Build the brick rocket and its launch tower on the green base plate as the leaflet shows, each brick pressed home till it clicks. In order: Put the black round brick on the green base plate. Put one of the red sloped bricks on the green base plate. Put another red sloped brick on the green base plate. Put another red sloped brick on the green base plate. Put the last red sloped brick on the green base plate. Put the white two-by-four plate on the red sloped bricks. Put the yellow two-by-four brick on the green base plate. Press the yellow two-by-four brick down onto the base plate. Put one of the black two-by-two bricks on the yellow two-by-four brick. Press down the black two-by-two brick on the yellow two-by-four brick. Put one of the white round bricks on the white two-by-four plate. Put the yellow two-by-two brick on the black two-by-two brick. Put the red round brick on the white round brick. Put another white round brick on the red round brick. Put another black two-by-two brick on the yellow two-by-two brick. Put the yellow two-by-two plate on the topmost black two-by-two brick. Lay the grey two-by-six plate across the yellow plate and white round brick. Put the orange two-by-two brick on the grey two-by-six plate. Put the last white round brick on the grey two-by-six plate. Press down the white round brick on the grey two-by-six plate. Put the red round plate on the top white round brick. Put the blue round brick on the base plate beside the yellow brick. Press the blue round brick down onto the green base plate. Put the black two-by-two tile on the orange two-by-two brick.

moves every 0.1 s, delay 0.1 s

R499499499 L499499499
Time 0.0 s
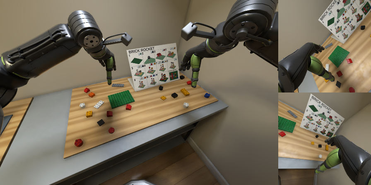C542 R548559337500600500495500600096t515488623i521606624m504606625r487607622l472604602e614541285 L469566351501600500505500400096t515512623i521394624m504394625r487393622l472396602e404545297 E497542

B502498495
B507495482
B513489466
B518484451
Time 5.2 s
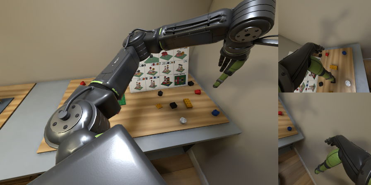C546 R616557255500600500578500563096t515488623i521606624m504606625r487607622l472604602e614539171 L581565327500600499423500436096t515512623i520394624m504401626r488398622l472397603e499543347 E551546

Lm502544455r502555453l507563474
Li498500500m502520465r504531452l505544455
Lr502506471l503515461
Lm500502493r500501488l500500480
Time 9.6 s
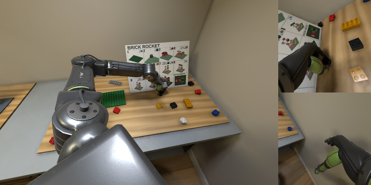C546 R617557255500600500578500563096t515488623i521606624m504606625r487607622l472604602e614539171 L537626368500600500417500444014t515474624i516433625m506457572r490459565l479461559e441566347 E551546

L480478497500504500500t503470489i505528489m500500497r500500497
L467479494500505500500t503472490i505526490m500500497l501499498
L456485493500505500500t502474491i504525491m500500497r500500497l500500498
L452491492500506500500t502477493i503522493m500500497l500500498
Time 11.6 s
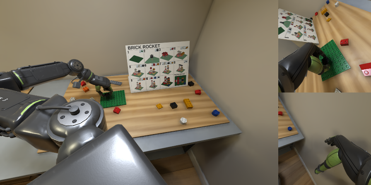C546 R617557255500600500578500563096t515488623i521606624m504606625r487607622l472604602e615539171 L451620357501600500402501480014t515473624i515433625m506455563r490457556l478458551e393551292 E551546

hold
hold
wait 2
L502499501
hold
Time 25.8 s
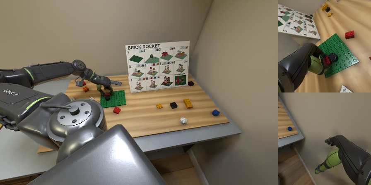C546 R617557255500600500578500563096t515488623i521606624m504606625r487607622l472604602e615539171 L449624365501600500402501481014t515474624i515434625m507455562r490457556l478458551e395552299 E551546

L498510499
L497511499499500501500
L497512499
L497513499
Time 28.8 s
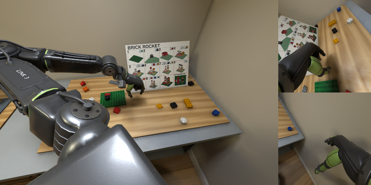C546 R617557255500600500578500563096t515488623i521606624m504606625r487607622l472604602e615539171 L497608348501600500408501460028t515483624i515423625m507457574r490460566l479461560e405540316 E551546

B500500514
B500501525
B500501535
B500501544
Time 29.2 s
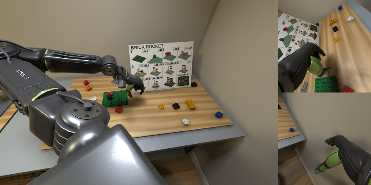C546 R617557255500600500578500563096t515488623i521606624m504606625r487607622l472604602e615539172 L497608348501600500408501460028t515483624i515423625m507457574r490460566l479461560e403540315 E551546

B499501552
B499502559
B500502565
B500502572
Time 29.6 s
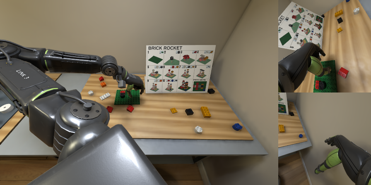C546 R617557255500600500578500563096t515488623i521606624m504606625r487607622l472604602e614539171 L497608348501600500408501460028t515483624i515423625m507457574r490460566l479461560e404540316 E551546

B499502575
B499502577
B500502578
B500502579
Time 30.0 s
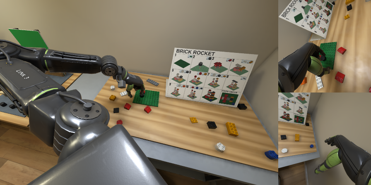C546 R617557255500600500578500563096t515488623i521606624m504606625r487607622l472604602e614539171 L497608348501600500408501460028t515483624i515423625m507457574r490460566l479461560e404540316 E551546

B499502577
B499502574
B500501569
B500501565
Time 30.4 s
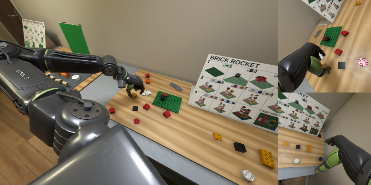C546 R617557255500600500578500563096t515488623i521606624m504606625r487607622l472604602e614539171 L497608348501600500408501460028t515483624i515423625m507457574r490460566l479461560e404540316 E551546

B500502559
B500502551
B499501542
B499501533
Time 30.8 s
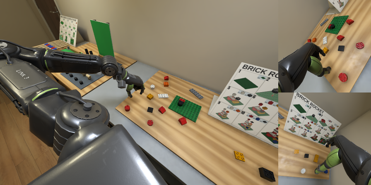C546 R617557255500600500578500563096t515488623i521606624m504606625r487607622l472604602e614539171 L497608348501600500408501460028t515483624i515423625m507457574r490460566l479461560e404540316 E551546

B500500523
L501499499 B500500513
hold
hold
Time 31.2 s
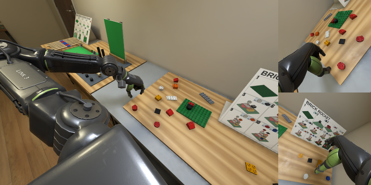C546 R617557255500600500578500563096t515488623i521606624m504606625r487607622l472604602e615539171 L497608348501600500408501460028t515483624i515423625m507457574r490460566l479461560e405540316 E551546

hold
hold
E496500
E476500
E445500
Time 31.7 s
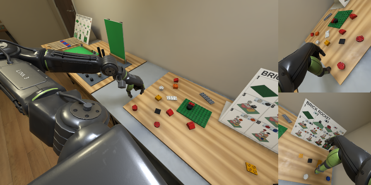C546 R617557255500600500577500563096t515488623i521606624m504606625r487607622l472604602e615539171 L497608348501600500408501460028t515483624i515423625m507457574r490460566l479461560e405540316 E551546

E412500
E385500
E371500
E371500
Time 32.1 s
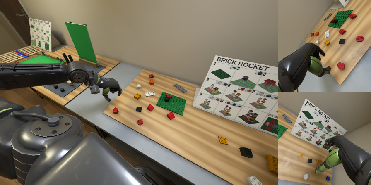C546 R602557291500600500553500585096t515488623i521606624m504606625r487607622l472604602e627539210 L459608340501600500426501433028t515483624i515423625m507457574r490460566l479461560e382540281 E532546

E386500
E414500
E449500
hold
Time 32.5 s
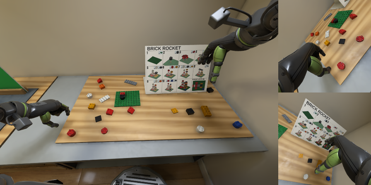C546 R558557333500600500505500600096t515488623i521606624m504606625r487607622l472604602e620539275 L410608305501600500468501405028t515483624i515423625m507457574r490460566l479461560e371540215 E503546

hold
hold
hold
hold
hold
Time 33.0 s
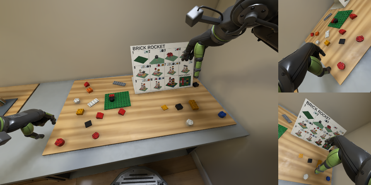C546 R550557337500600500497500600096t515488623i521606624m504606625r487607622l472604602e616539284 L404608298501600500476501403028t515483624i515423625m507457574r490460566l479461560e373540205 E498546

L510501506500499500500
L520503513500497500500
L530504520500496500500
L537505525500495501500
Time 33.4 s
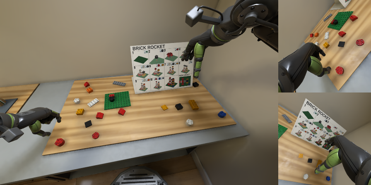C546 R550557337500600500497500600096t515488623i521606624m504606625r487607622l472604602e615539285 L409609301501600500479501402028t515483624i515423625m507457574r490460566l479461560e371542210 E498546

L540506527500494501500
L541506528500494500500
L542506528500494500500
L540506527500494501500
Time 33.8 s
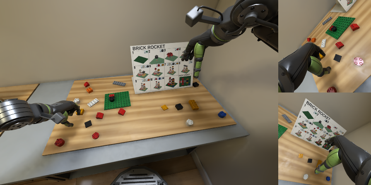C546 R550557337500600500497500600096t515488623i521606624m504606625r487607622l472604602e615539284 L427612313501600500488500401028t515483624i515423625m507457574r490460566l479461560e367557234 E498546

L539507525500495501500
L535508522500495500500e520525552
L526509516500496500500
L516509509
